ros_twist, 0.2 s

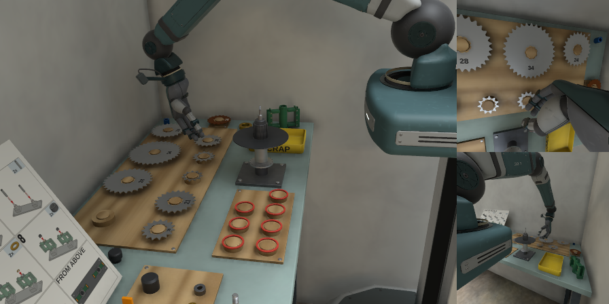R 554 -43 87, -68 48 -56, 28 -54 -80, 14, tips 15 32 124, 24 62 125, 6 61 125. Base. Camera 225 951 533, 22 -87 -44, -97 -22 -5

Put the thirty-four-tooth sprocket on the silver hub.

twist: {linear: {x: 0.073, y: -0.063, z: -0.030}, angular: {x: -0.34, y: -0.24, z: -0.98}}
gripper: {position: 0.014}
thumb: {thumb_x: 0.000, thumb_y: 0.000, thumb_z: 0.000}
index: {index_x: 0.000, index_y: 0.000, index_z: 0.000}
middle: {middle_x: 0.000, middle_y: 0.000, middle_z: 0.000}
cmd_vel: {linear: {x: 0.000, y: 0.000}, angular: {z: 0.00}}
